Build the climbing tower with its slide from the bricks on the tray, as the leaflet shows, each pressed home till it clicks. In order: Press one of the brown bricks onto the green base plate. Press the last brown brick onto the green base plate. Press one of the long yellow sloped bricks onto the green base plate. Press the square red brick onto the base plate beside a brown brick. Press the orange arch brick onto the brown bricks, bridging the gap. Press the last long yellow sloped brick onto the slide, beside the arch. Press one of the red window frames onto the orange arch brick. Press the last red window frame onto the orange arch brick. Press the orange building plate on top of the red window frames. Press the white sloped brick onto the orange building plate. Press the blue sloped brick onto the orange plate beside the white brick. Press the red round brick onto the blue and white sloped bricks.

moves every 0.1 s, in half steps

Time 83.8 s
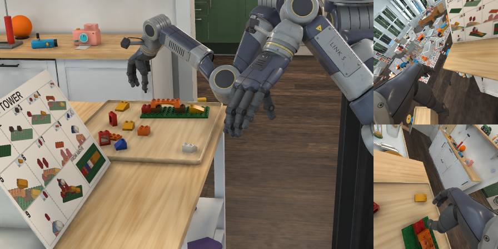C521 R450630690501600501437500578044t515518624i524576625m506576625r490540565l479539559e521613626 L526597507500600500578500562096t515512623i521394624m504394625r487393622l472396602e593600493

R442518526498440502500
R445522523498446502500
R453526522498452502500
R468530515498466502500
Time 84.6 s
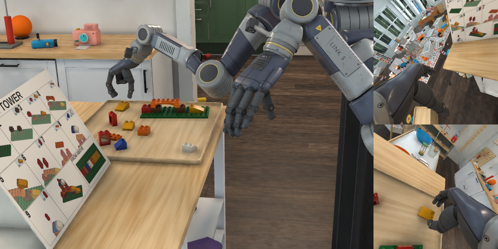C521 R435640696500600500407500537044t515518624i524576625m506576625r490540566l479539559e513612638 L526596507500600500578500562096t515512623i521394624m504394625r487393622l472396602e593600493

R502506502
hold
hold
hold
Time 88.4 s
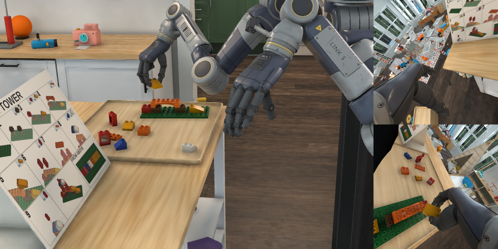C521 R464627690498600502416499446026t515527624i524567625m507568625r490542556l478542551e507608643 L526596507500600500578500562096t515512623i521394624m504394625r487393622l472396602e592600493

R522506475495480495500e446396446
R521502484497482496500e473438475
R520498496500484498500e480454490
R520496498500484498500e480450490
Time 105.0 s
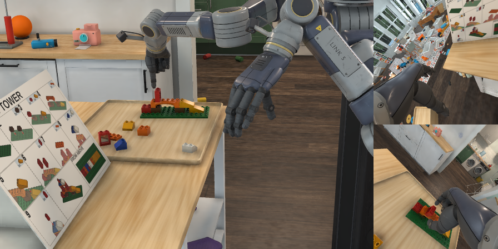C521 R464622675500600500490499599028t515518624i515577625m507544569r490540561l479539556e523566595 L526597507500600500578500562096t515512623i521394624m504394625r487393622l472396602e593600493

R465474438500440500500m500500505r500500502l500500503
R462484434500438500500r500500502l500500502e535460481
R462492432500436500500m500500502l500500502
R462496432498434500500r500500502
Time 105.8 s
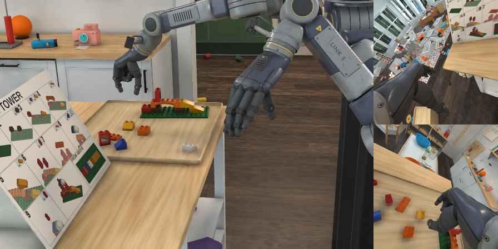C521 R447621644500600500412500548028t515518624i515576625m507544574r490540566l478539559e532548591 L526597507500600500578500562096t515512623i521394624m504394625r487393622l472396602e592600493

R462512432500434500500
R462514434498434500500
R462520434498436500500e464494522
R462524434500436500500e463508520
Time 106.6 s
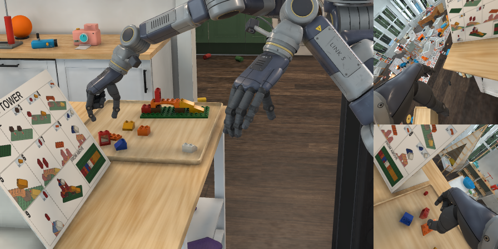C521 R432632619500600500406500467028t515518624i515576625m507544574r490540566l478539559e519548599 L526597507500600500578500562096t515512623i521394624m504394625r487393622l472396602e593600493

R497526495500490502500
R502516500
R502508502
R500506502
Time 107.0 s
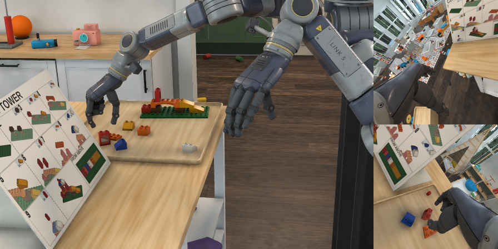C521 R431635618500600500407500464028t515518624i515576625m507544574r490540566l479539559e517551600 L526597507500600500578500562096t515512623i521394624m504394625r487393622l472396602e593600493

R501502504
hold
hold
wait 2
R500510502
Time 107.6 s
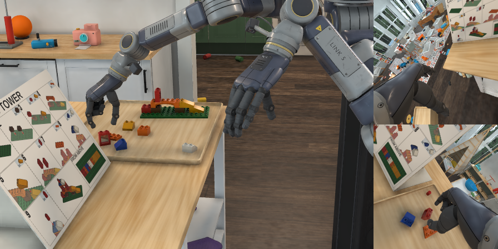C521 R431636618500600500406500465028t515518624i515576625m507544574r490540566l478539559e517552600 L526597507500600500578500562096t515512623i521394624m504394625r487393622l472396602e593600493

R500524502
R499534504
R499538504e485524509
R500538502498500500500e487522509
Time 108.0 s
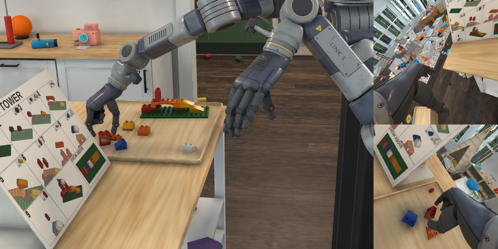C521 R431644618500600500406500465028t515518624i515576625m507544574r490540566l479539559e516556600 L526597507500600500578500562096t515512623i521394624m504394625r487393622l472396602e593600493

R502532502e491522506
R502522502e496518503
R502514502e496510503
hold
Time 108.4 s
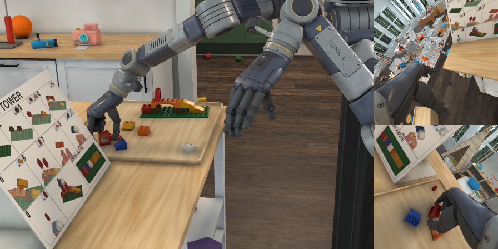C521 R431648618500600500406500465028t515518624i515576625m507544574r490540566l479539559e515559601 L526597507500600500578500562096t515512623i521394624m504394625r487393622l472396602e593600493

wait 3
Rt500504500i500496500
Rt500505500
Ri500496500
Rt500503500i500496500
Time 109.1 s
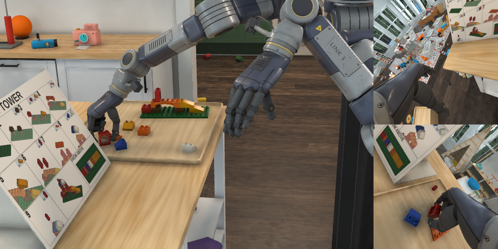C521 R431648618500600500406500465022t515522624i515573625m507544574r490540566l478539559e514559601 L526597507500600500578500562096t515512623i521394624m504394625r487393622l472396602e593600493

Rt500503500i500496500
Rt500503500i500496500
Rt500503500i500496500
Rt500503500i500496500
Rt500506499i501494499
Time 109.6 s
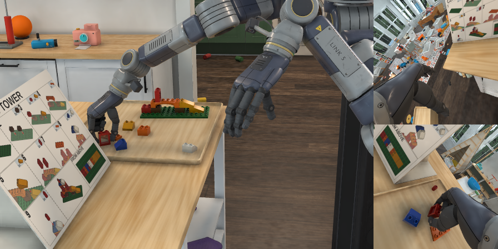C521 R431648618500600500406500465017t515524624i515569625m507544574r490540566l478539559e514559601 L526597507500600500578500562096t515512623i521394624m504394625r487393622l472396602e593600493

Rt502521494i503480493m500500497r500500498l500500498
Rt503534487i505468486r500500497l501500497
Rt504536485i506465484m500500497
R500496502t504537484i505465484m500500497r500500497l501501497
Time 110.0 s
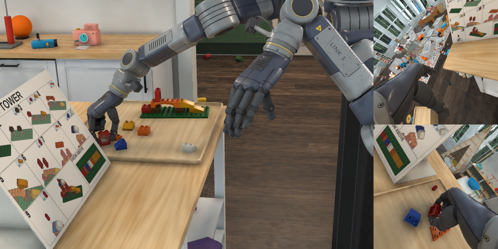C521 R431648618500600500406500465014t515527624i517566625m507544571r491540563l479539557e514559601 L526597507500600500578500562096t515512623i521394624m504394625r487393622l472396602e593600493

R503480504m500500497r500500497
R508460509500496500500m500500497l500500498
R522444528500486500500m500500497r499500497l500500498
R538438549500476500500e494456509
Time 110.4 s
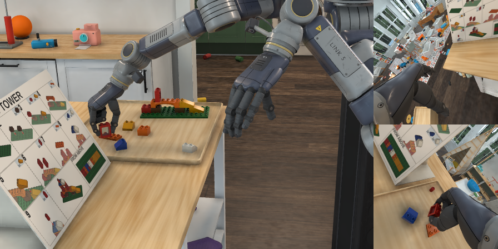C521 R433641620500600500408500460013t515527624i516567625m507544567r490540560l479540554e515555601 L526597507500600500578500562096t515512623i521394624m504394625r487393622l472396602e593600493

R552444567500468498500t505535485m500500497r500501497l500501498e484458520
R561456580500460498500e475470527
R566468587500456500500e465482538
R566474587498456500500m500501498r500501499l500501499e458488545
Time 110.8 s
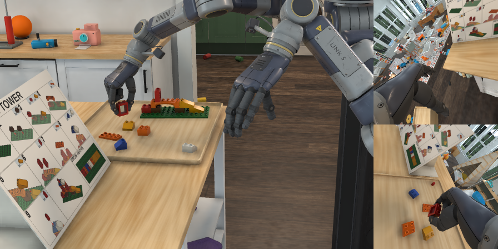C521 R445631636499600500423500437013t515527624i516567625m507544564r490541557l479541552e511548606 L526597507500600500578500562096t515512623i521394624m504394625r487393622l472396602e592600493

R566480587500456498500e454494554
R569486588500456498500
R569490590500456498500r499501499
R569494590500456498500
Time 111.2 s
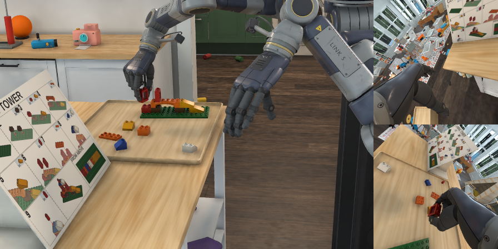C521 R460627655499600500447500415014t515527624i516567625m507545563r490542557l478542551e501548617 L526597507500600500578500562096t515512623i521394624m504394625r487393622l472396602e592600493

R569498590500454498500e456522568
R569504588500456498500e461518571
R566510583500458498500e467500578
R557516572500464498500t506535484e475486576
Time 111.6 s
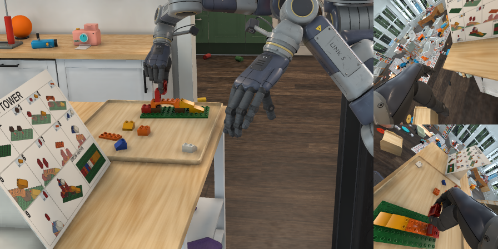C521 R474628673500600500478500403014t515527624i516567625m507545563r490542556l478542551e493551633 L526597507500600500578500562096t515512623i521394624m504394625r487393622l472396602e593600493

R541522551500474498500e483496556
R525526532500484500500e490512531
R513522514502492500500
R505514503
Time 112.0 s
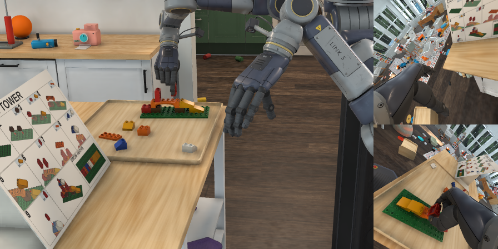C521 R480633681500600500491500400014t517528624i516567625m507545563r490542556l478542551e490552641 L526596507500600500578500562096t515512623i521394624m504394625r487393622l472396602e593600493

R500506500
R500504502
R502502502
hold
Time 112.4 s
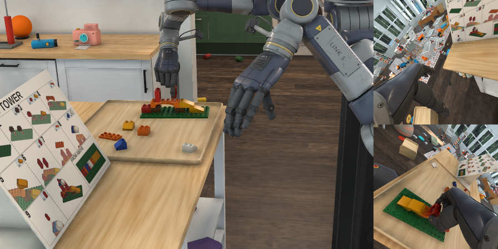C521 R480634681500600500491500400014t517528624i516567625m507545563r490542556l478542551e490553641 L526596507500600500578500562096t515512623i521394624m504394625r487393622l472396602e593600493

hold
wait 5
R498504502498498500500
R495508503
R495508503498498500500
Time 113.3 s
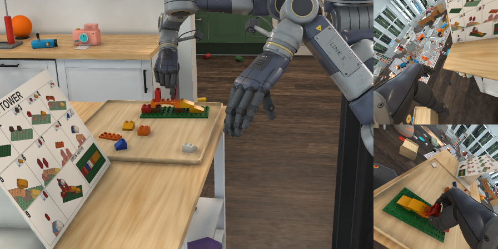C521 R479635681500600499492499400014t517528624i516567625m507545563r490542556l478542551e490553642 L526596507500600500578500562096t515512623i521394624m504394625r487393622l472396602e593600493

R498506500
R500506498
R500506498
R500508500
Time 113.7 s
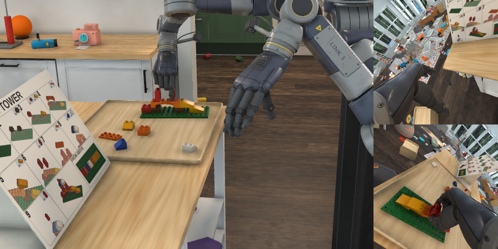C521 R479636681500600499493499400014t517527624i516567625m507545563r490542556l478542551e490554642 L526596507500600500578500562096t515512623i521394624m504394625r487393622l472396602e593600493

R502510500
R502514502
R500518502
hold
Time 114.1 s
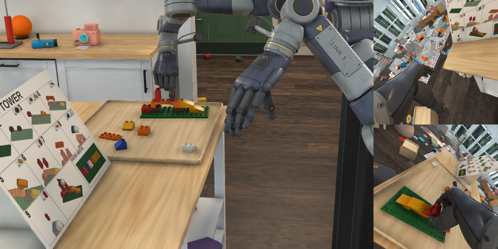C521 R479636681500600499493499400014t517527623i516567625m507545563r490542556l478542551e490555643 L526596507500600500578500562096t515512623i521394624m504394625r487393622l472396602e593600493

Rt503536485
hold
R502510502
Rt502528490i504472489
R502506502t500510498i501490498
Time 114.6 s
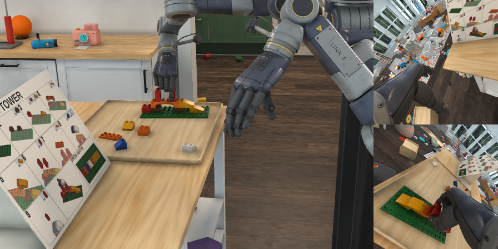C521 R479637681500600499493499400014t517527623i517567625m507545563r490542556l478542551e490555643 L526597507500600500578500562096t515512623i521394624m504394625r487393622l472396602e592600493

R502502502500500500500t500499500i499501500
R504500501t500498500i499502500
R502496502t500497500i499503500
R502478502t500497500i500503500
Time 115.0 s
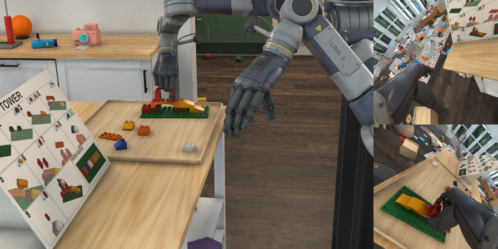C521 R479637681500600499493499400019t517524624i517570625m507545563r490542556l478542551e490555642 L526597507500600500578500562096t515512623i521394624m504394625r487393622l472396602e592600493

R502458502t499492500i499508500m500499505r500500503l500499501e503472495
R502448500502500500500t499494500i499506500m500499506r500499504l501498505e506452499
R502450500i499503500m500500506r500500505l500499504e508444500
R502470500m500500506r500500504l500499503e506466501
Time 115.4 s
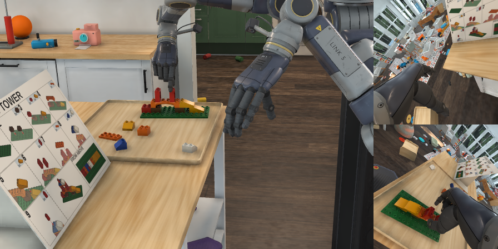C521 R479627681500600500493500400028t516518624i515576625m507544569r490542560l478540555e491546642 L526597507500600500578500562096t515512623i521394624m504394625r487393622l472396602e593600493

R500490502t499500501m500500505r500500503l500500502e502490500
hold
Rr500500502l501500502
Rm500500501r500500502
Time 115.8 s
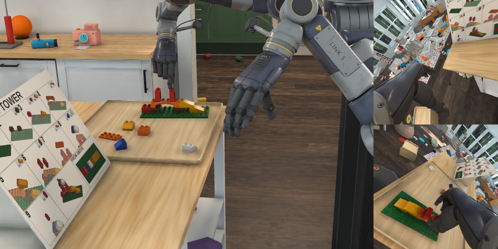C521 R479626681500600500493500400028t515518625i515576625m507544573r490542564l478540558e491545642 L526596507500600500578500562096t515512623i521394624m504394625r487393622l472396602e593600493

Rl500500502
Rt500499500i500502500l500500501
Rt500493501i500509501
Rt500482501i500519501r500499501
Rt500475499i500523499
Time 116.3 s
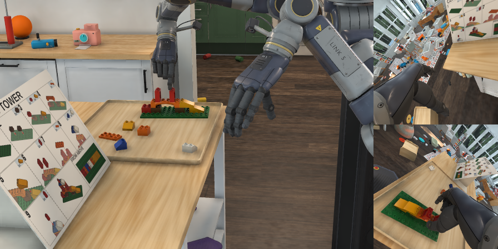C521 R479626681500600500493500400040t515510626i515586627m507544574r490541565l478540559e491545642 L526596507500600500578500562096t515512623i521394624m504394625r487393622l472396602e593600493

Rt500478497i500520497l501499501
hold
hold
hold
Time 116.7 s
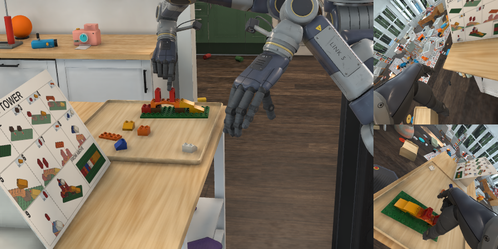C521 R479626681500600500493500400071t515489623i515605624m507544574r490541566l479539560e491545642 L526596507500600500578500562096t515512623i521394624m504394625r487393622l472396602e593600493

Rt500499500
R502498500t500510502i500491502
R495488493500502500500t500516501i500483500
R484476483500504500500t500515498i500484497
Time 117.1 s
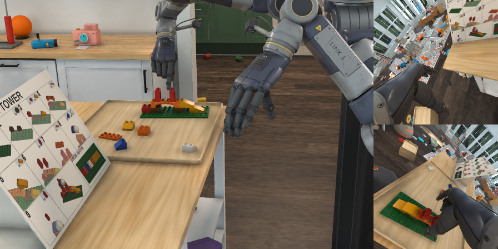C521 R477624680500600500491500400053t515500625i515592625m507544574r490541566l479539560e492544641 L526596507500600500578500562096t515512623i521394624m504394625r487393622l472396602e593600493

R468476464500510500500t500511494i500488491
R450484445500514500500t501510487i501488484e515482464
R436492427498516500500t501510485i501490487e518482460
R429500420498518500500t500505491i500497493e518492458
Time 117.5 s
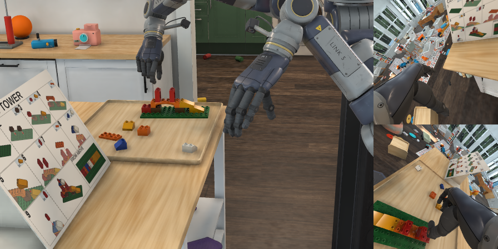C521 R466622666501600499481499402032t516514610i516577609m507544574r490541566l479539560e495540634 L526597507500600500578500562096t515512623i521394624m504394625r487393622l472396602e593600493

R427508419498520502500t500505494i500498498e516500460
R427516419498520502500t500505499i501497499m500500499r500500499l500500499e515506462
R429524418498520500500t500502498i500498499m499500500r500499500l500501500e512514467
R429530420498520502500t501506498i501495498m500500499r500500499l500500499e509520472
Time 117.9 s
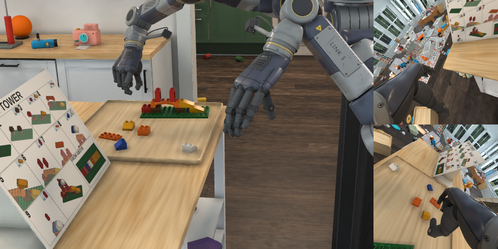C521 R449626648500600498466499406027t516518607i516575608m506544574r490540566l479539559e498541625 L526596507500600500578500562096t515512623i521394624m504394625r487393622l472396602e593600493

R432540424498518502500t501512496i502489496m500500497r500500497l500500498e505530476
R435550429500518502500t500499499i500501500m500500501r500500501l500500501e501536484
R448562443500516502500t500495501
R461566457498512502500r500500502
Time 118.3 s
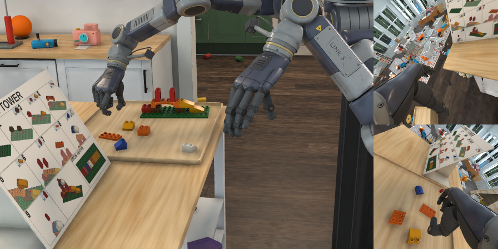C521 R436637633500600498455498411025t516520606i517574607m506544574r490540566l478539560e499549622 L526597507500600500578500562096t515512623i521394624m504394625r487393622l472396602e593600493

R477558476l501500500
R493546493
R500532502
R501520504
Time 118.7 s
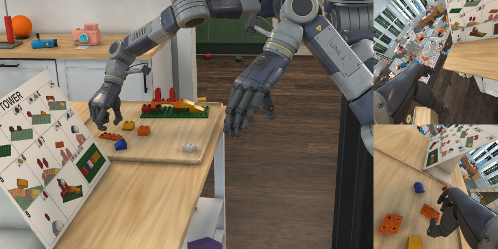C521 R434646631499600498454498411027t517518607i516575607m506544574r490540566l479539560e497557622 L526596507500600500578500562096t515512623i521394624m504394625r487393622l472396602e593600493

R500508502
R502504502
R502502502e499496504
hold
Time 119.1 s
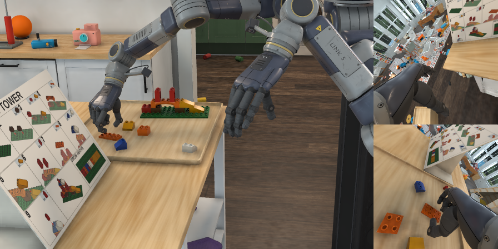C521 R434648631499600498454498411027t517518607i516575607m506544574r490540566l479539560e497557623 L526597507500600500578500562096t515512623i521394624m504394625r487393622l472396602e593600493

hold
hold
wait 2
R500508502
R498518500
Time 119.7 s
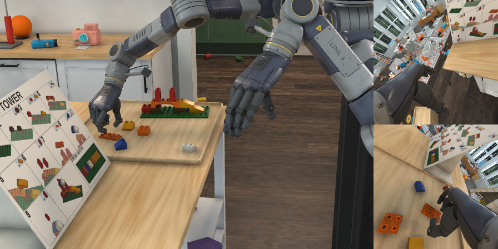C521 R433648631499600498454498411027t517518607i516575607m506544574r490540566l479539560e497557623 L526597507500600500578500562096t515512623i521394624m504394625r487393622l472396602e592600493

R498524500
R500524502e502528500
R502520502e500528500
R502512500e504518497
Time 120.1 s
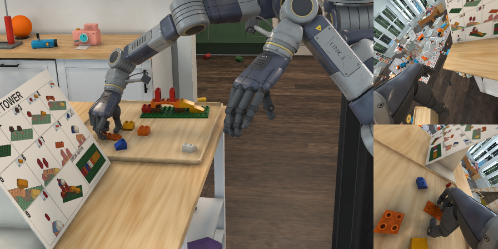C521 R433653631499600498454498411027t517518607i516575607m506544574r490540566l479539560e497562623 L526596507500600500578500562096t515512623i521394624m504394625r487393622l472396602e593600493

R500506502e504514497
Re498508502
hold
hold
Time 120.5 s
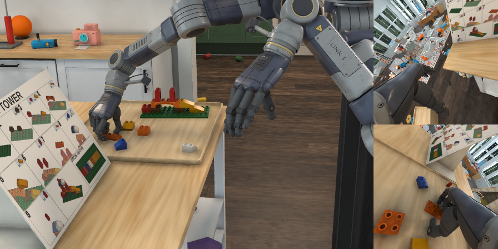C521 R433654631499600498454498411027t517518607i516575607m506544574r490540566l479539560e497564623 L526597507500600500578500562096t515512623i521394624m504394625r487393622l472396602e592600493

Rt500505500i500496501
hold
Rt500505500i500495500
Ri501495500
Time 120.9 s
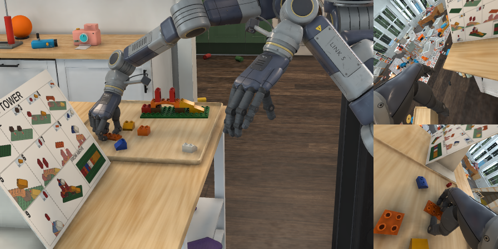C521 R433654631499600498454498411020t517522606i517571608m506544574r490540566l479539560e497564623 L526597507500600500578500562096t515512623i521394624m504394625r487393622l472396602e592600493

Ri501495500
R502502502i500495500
R502504502t500503500i500495500
Rt500502499i500497499m500500499
Rt501509497i502492496m500500497r500500497l500500498
